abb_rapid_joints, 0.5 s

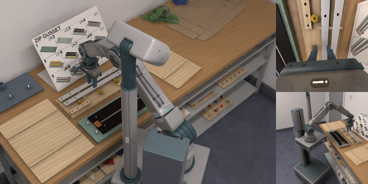R joints -68 44 -12 83 10 54 78, 351 519 71, 1 0 -100, 41 91 0, 31. Torso joints 473. Base. Camera -816 -141 1379, 65 23 -72, 34 -94 0
MoveAbsJ [-68.4,44.1,-11.9,83.0,9.9,53.7,78.4], vmax, fine, tool0;
g_MoveTo 31.1;
Set_torso [472.9];
Set_base [0.0,0.0,0.0];

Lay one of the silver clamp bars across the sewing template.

MoveAbsJ [-68.5,45.6,-13.0,80.3,10.7,54.6,82.1], vmax, fine, tool0;
Set_base [0.0,0.1,0.0];
